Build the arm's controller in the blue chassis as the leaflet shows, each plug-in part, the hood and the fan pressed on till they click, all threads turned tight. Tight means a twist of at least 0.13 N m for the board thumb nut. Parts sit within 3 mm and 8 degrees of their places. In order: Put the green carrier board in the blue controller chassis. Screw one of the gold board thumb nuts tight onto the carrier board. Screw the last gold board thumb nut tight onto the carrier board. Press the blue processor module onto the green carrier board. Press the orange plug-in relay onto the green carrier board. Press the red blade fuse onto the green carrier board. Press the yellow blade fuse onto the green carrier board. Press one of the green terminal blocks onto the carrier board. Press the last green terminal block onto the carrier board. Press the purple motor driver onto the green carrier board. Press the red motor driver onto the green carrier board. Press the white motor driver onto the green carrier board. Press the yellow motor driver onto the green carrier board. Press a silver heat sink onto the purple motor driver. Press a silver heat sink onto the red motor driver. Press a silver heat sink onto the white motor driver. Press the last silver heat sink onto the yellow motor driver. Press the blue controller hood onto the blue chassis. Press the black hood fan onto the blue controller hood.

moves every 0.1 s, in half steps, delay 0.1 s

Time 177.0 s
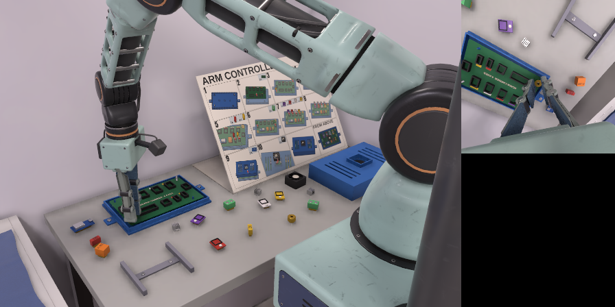C527 R446641457500600500465500406017e480514399

R495498496499602502500
R495498496500564500500
hold
hold
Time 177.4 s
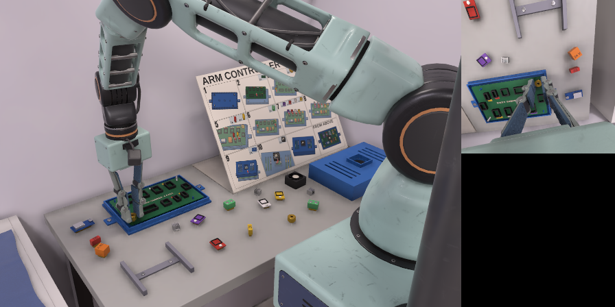C527 R446641457500600500424500435017e477516395

hold
R495498496497498501510
R495498496497498501509
hold
R500500500
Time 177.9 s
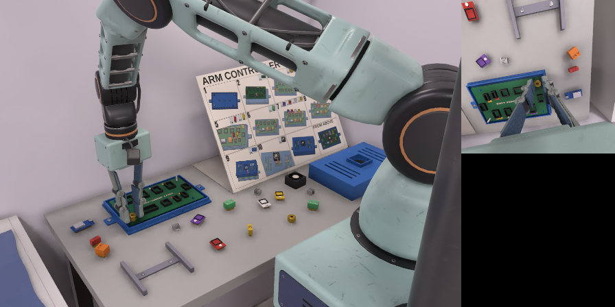C527 R445641457500600499424499435026e478516396

R502500501500494500500
R501502503500482500500
R501502503500456500500
R501502503500422500500
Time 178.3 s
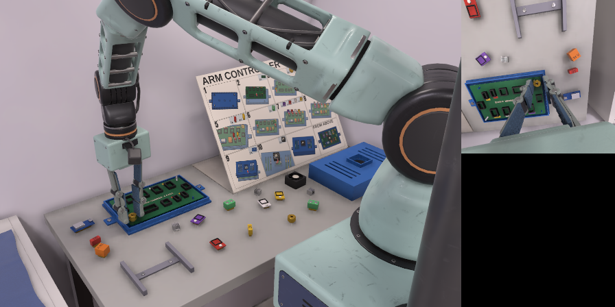C527 R446641457500600499432499427026e478516397

R502500501502400501500
R502500501503392499500
R500500500501392498500
R498500499500392500500
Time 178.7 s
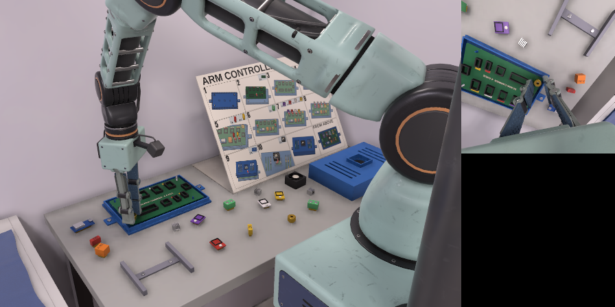C527 R446641457500600500499500400026e482513402

R502500501500392500500
R502500501500392500500
R500500500500392500500
R500500500500394500500
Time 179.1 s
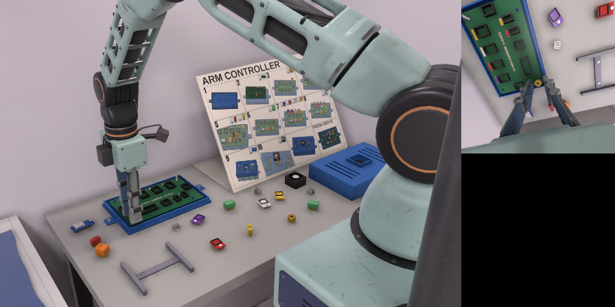C527 R446641457500600500573500432026e487510409

R500500500500394500500
R499500502500394500500
R499500502500392500500
R500500500501394498500
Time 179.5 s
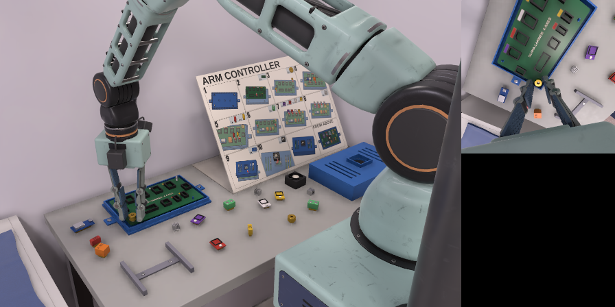C527 R446641457500600500600500505026e493509415

R500500500501392498500
R500500500500392500500
R502500501500392500500
R503500499500394500500
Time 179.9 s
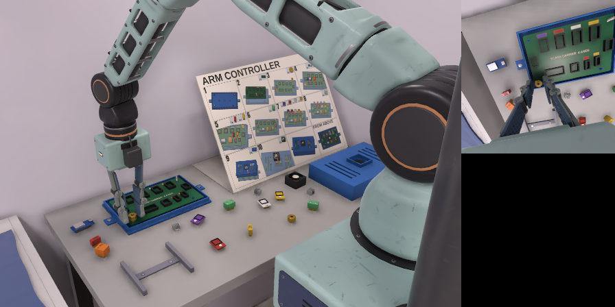C527 R446641457500600500564500577026e498510421

R501500498500394500500
R500500500501394498500
R502500501501394498500
R500502500500392500500
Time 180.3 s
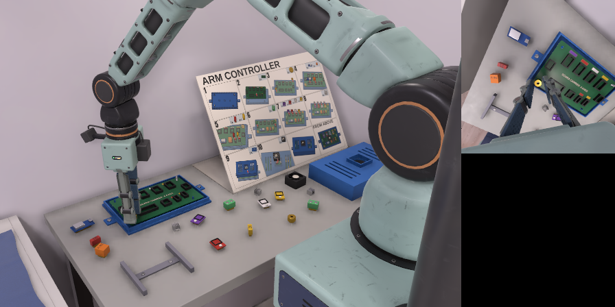C527 R446641457500600500489500599026e503511426

R500502500500392500500
R500500500500394500500
R500500500500394500500
R502502501501394498500
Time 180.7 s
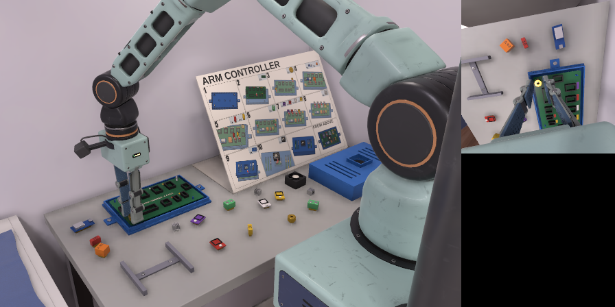C527 R446641457500600500420500560026e508514432

R502500501501392498500e527520528
R500500500500394500500
R500502500500392500500
R500502500500392500500
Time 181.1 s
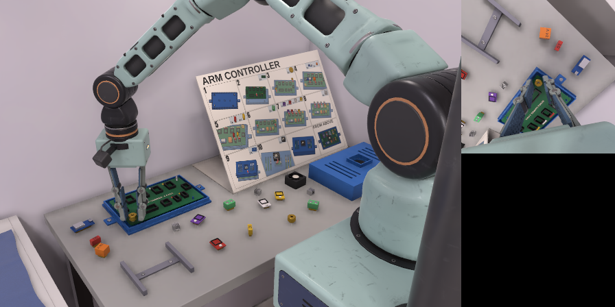C527 R446641457500600500402500483026e513518437

R500500500500392500500
R502500501500394500500
R500502500500418500500
R500500500500460500500
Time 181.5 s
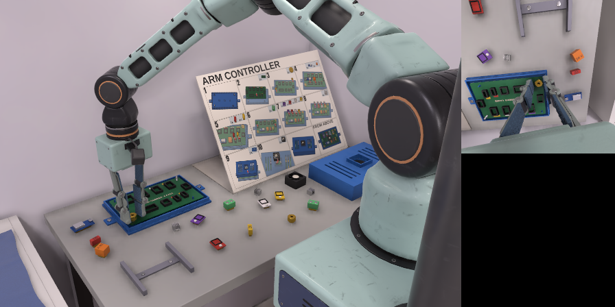C527 R446641457500600500444500417026e517522441

hold
hold
R500500500500502500474
hold
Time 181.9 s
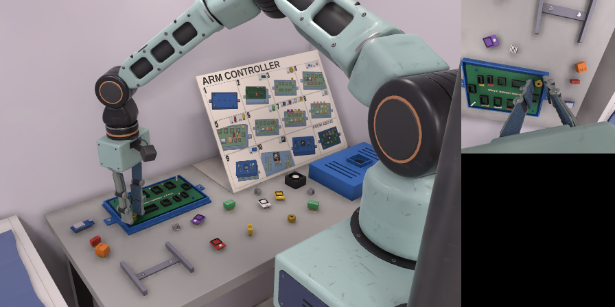C527 R446641457500600500452500412026e517522441

hold
hold
hold
hold
